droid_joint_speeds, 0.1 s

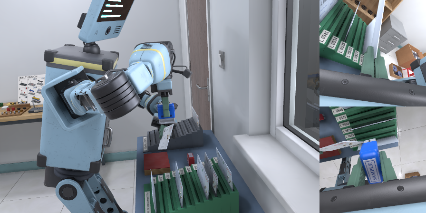R joints 125 65 -86 131 112 -100 -111, 321 -270 370, 1 2 -100, -1 -100 -2, 26. L joints 56 39 -70 117 -76 38 -31, 310 -38 191, -18 -94 -30, -92 4 40, 0. Torso joints 488. Base. Camera 260 -1280 681, 4 96 -27, 99 -6 -8

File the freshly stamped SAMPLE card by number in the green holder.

[0.00, 0.00, 0.00, 0.00, 0.00, 0.00, 0.00, 1.00, 0.56, -0.57, -0.23, -0.44, -0.57, 0.27, 0.38, 1.00, 0.000, 0.000, 0.000, 0.00]
